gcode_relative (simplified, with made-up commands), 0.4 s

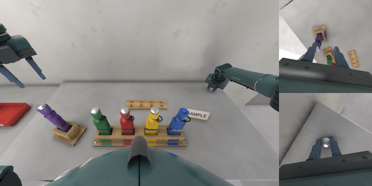R 639 -513 18, 32 -32 -89, -70 -71 0, 25. L 380 361 292, -1 0 -100, 77 -64 -1, 48. Base. Head 0 45. Camera 111 0 498, 71 0 -71, 0 -100 0

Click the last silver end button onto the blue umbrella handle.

T1 G91 G1 X-7.9 Y8.7 Z39.0 A3.1 B0.0 C-6.5 S0.1
